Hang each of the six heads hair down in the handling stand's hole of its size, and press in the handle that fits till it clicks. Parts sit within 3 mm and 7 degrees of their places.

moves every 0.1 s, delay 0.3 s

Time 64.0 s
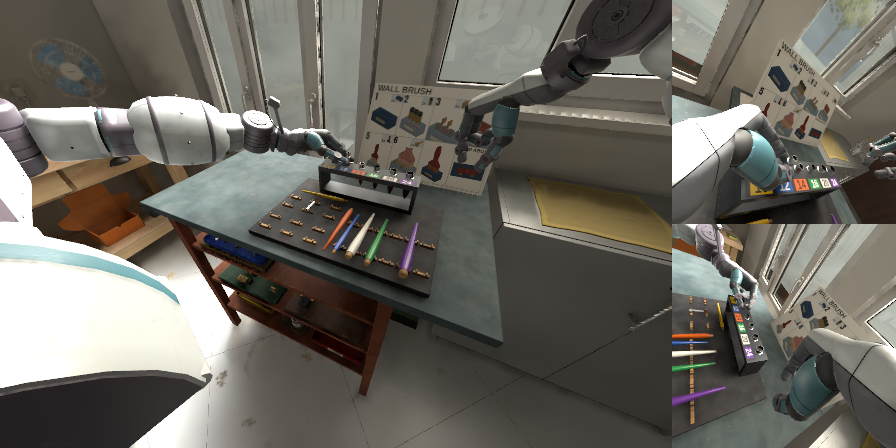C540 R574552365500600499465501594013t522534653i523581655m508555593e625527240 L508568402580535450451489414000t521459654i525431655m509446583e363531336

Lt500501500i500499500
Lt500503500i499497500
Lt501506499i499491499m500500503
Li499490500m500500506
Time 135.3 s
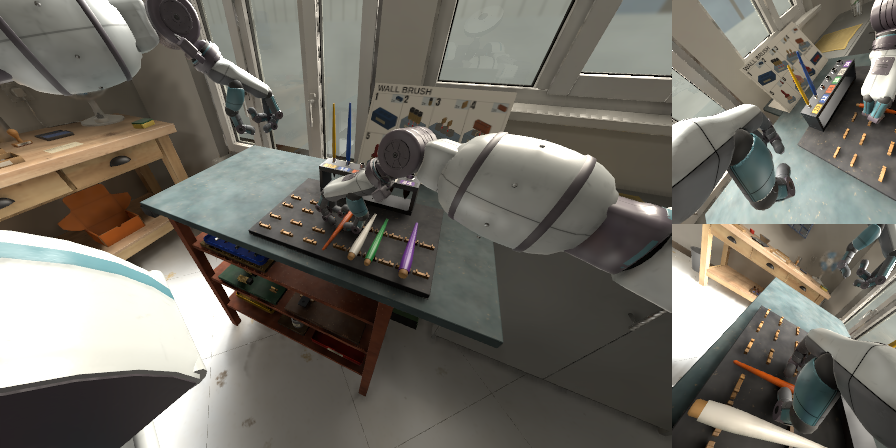C540 R504595359497600502416497554008t524538633i526579635m509554593e605547265 L450551405499600499417499445009t524463633i527422635m509446593e349514313

hold
Rt500503500i500496500
Rt500499500i499500500
Rt500501499i500499499m500500498
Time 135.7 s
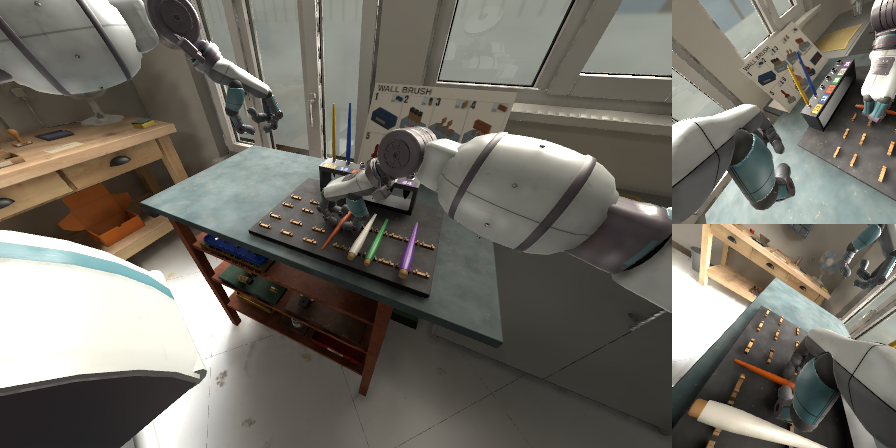C540 R504595359497600502416497554001t524541633i527572635m509554593e605547265 L450551405499600499417499445009t524463633i527422635m509446593e349514313

Rt501502498i501498498m500499496
hold
Rt500503499i500497499m500500496
Rm500500496
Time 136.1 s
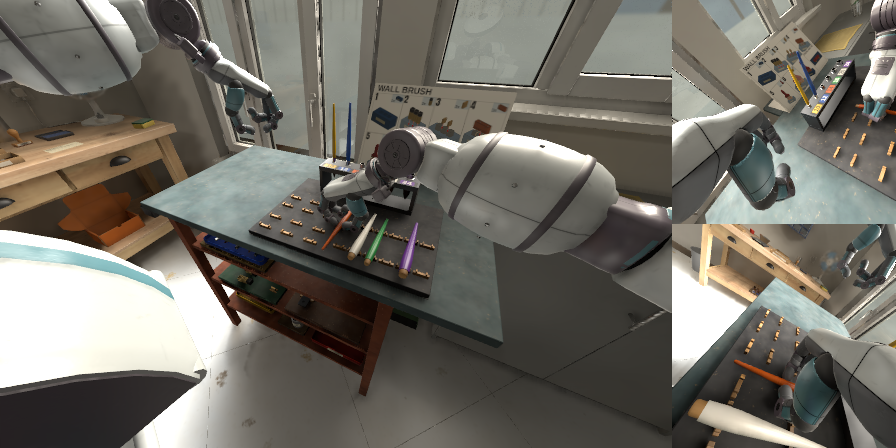C540 R504595359497600502416497554001t524541633i527571635m509554592e605547265 L450551405499600499417499445009t524463633i527422635m509446593e349514313

Rm500500496
Rm500500496
R500499500m500500496
R500496500
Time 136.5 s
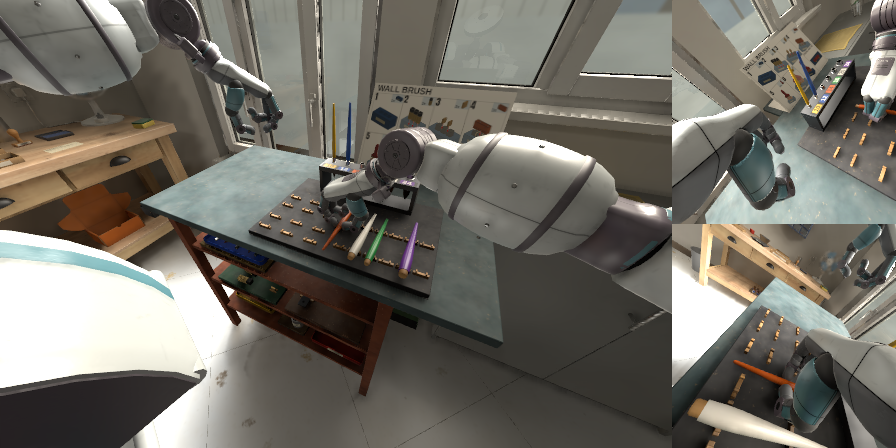C540 R504595359497600502416497554000t524542632i527570635m509553587e605547264 L450551405499600499417499445009t524463633i527422635m509446593e349514313

R500490500t501503499m500501497
R501483501499501502500e501492500
R502477502497503505500m500502498e502493499
R505474504493507511500i500497499e504501496
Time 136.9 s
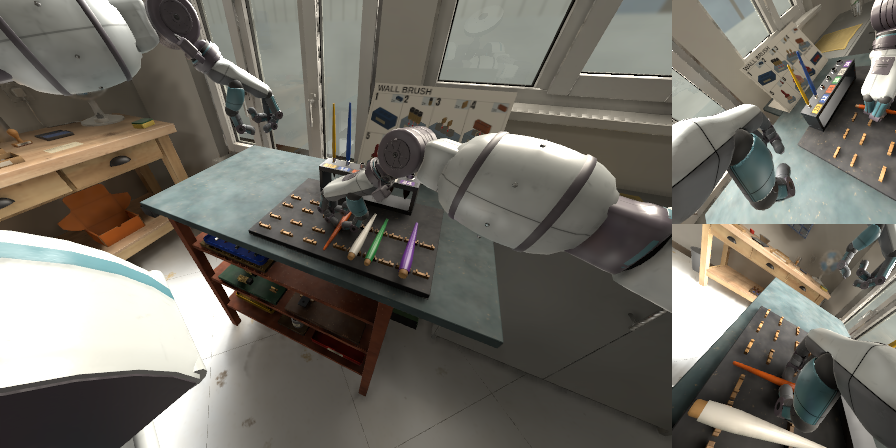C540 R504594359497600502416497554000t524542632i527570635m509553583e606546264 L450551405499600499417499445009t524463633i527422635m509446593e349514313

R508471507490511517500e505510494
R511471510489513520500e506516492
R512473512488513521500e505517493
R513474513488513522500e504518494
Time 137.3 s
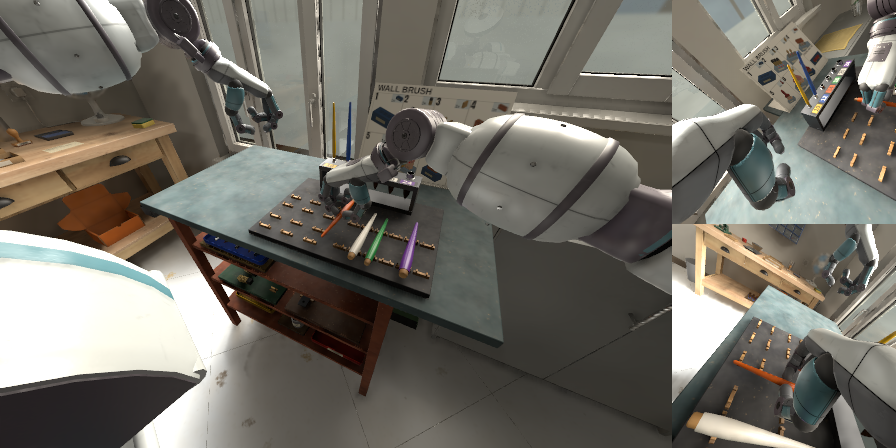C540 R504583360486599495420491560000t524543632i527570635m509556580e607546263 L450551405500600499417499445009t524463633i527422635m509446593e349514313

R513475515488513522500e503519494
R514476516487514522500e502518494
R515478517487514522500e502518494
R515479518488514522500e502518494
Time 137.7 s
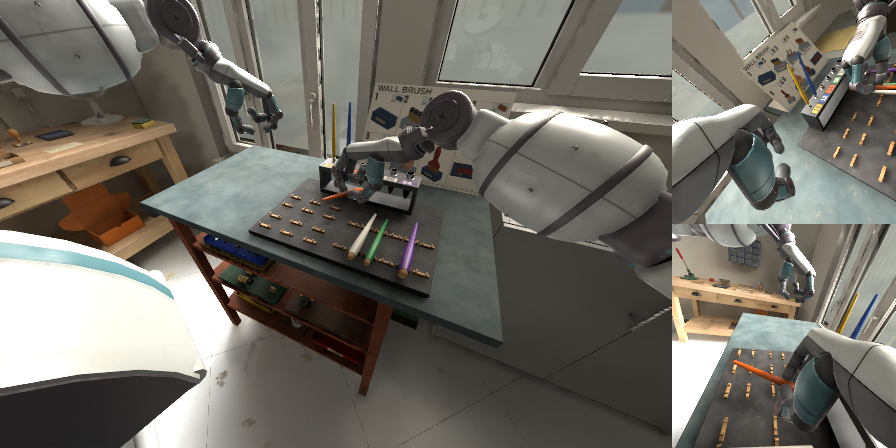C540 R508571365455588485438481576000t524543633i527570635m509556580e609553261 L450551405499600499417499445009t524463633i527422635m509446593e349514313

R515481519488514522500e501518495
R515482520488514522500e500517495
R515484520488514522500e499518496
R514484521488514522500e499516496
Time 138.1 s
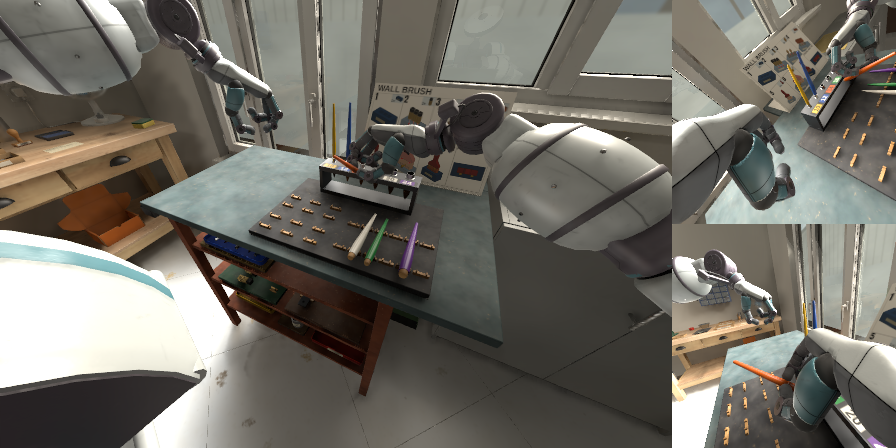C540 R513560372426565482461481590000t524543633i527570635m509556580e609560259 L450551405499600499417499445009t524463633i527422635m509446593e349514313

R513486522488514522500e499514497
R512487524488514522500e498512498
R509491525488513521500e496511500
R503495525489513520500e494510502
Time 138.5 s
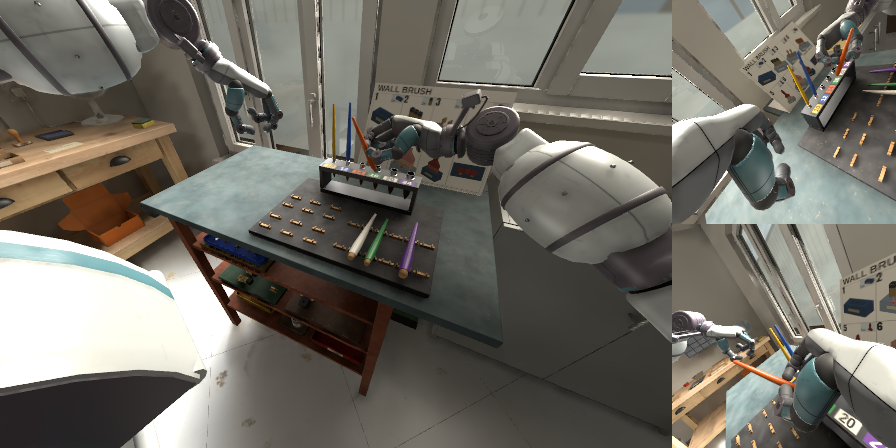C540 R518551382407536490485490598000t524543633i527570635m509556580e609566257 L450551405499600499417499445009t524463633i527422635m509446593e349514313

R497501524490512517500e493510503
R491507517494508512500e493509504
R488510509497504507500e494507503
R491507504e496504502
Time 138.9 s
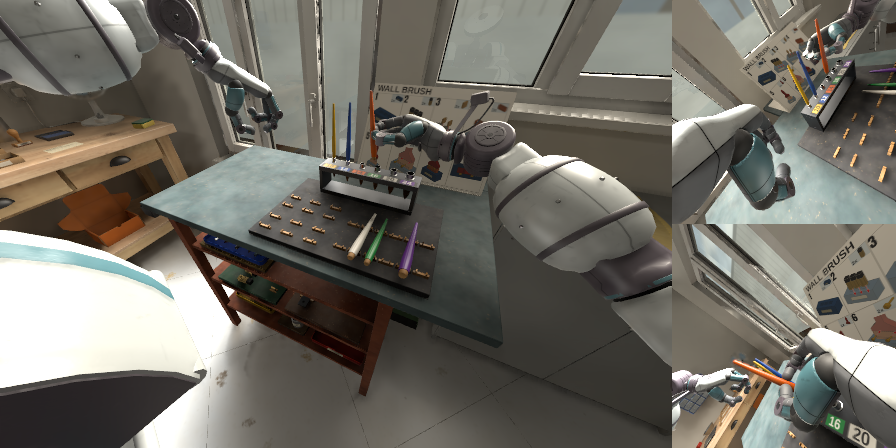C540 R521547393400506505505506600000t524543633i527570635m509556580e606571258 L450551405499600499417499445009t524463633i527422635m509446593e349514313

Re499501500
R499501500500501500500
hold
R500500500
